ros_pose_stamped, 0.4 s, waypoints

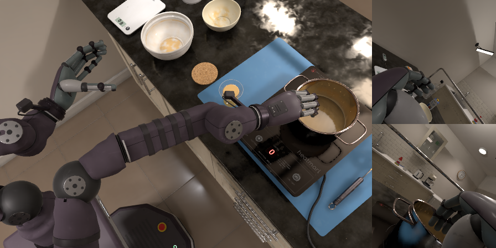R 809 -66 162, 52 -17 -84, 81 -23 54, 50, tips 15 9 140, 21 74 140, 5 74 140, -12 75 136, -27 78 121. L 462 263 364, 96 -29 -4, -29 -96 -2, 114, tips 15 24 137, 21 -109 141, 4 -109 141, -13 -110 136, -28 -111 118. Camera 439 -222 895, 14 40 -91, 79 -59 -14
right_pose: {position: {x: 0.8089, y: -0.0663, z: 0.1620}, orientation: {x: 0.767, y: 0.575, z: 0.162, w: 0.232}}
right_gripper: {position: 0.0500}
right_thumb: {thumb_x: 0.0148, thumb_y: 0.0093, thumb_z: 0.1396}
right_index: {index_x: 0.0208, index_y: 0.0744, index_z: 0.1405}
right_middle: {middle_x: 0.0045, middle_y: 0.0740, middle_z: 0.1402}
right_ring: {ring_x: -0.0123, ring_y: 0.0751, ring_z: 0.1361}
right_little: {little_x: -0.0271, little_y: 0.0775, little_z: 0.1209}
left_pose: {position: {x: 0.4617, y: 0.2634, z: 0.3645}, orientation: {x: 0.713, y: -0.112, z: 0.686, w: 0.095}}
left_gripper: {position: 0.1142}
left_thumb: {thumb_x: 0.0150, thumb_y: 0.0244, thumb_z: 0.1374}
left_index: {index_x: 0.0211, index_y: -0.1093, index_z: 0.1406}
left_middle: {middle_x: 0.0040, middle_y: -0.1093, middle_z: 0.1405}
left_ring: {ring_x: -0.0126, ring_y: -0.1100, ring_z: 0.1359}
left_little: {little_x: -0.0280, little_y: -0.1111, little_z: 0.1181}

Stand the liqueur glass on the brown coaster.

right_pose: {position: {x: 0.8013, y: -0.0640, z: 0.2134}, orientation: {x: 0.767, y: 0.575, z: 0.162, w: 0.232}}
right_gripper: {position: 0.0498}
right_index: {index_x: 0.0208, index_y: 0.0745, index_z: 0.1404}
right_middle: {middle_x: 0.0044, middle_y: 0.0742, middle_z: 0.1402}
right_ring: {ring_x: -0.0123, ring_y: 0.0753, ring_z: 0.1362}
right_little: {little_x: -0.0271, little_y: 0.0773, little_z: 0.1209}
left_pose: {position: {x: 0.4616, y: 0.2634, z: 0.3645}, orientation: {x: 0.713, y: -0.112, z: 0.686, w: 0.095}}
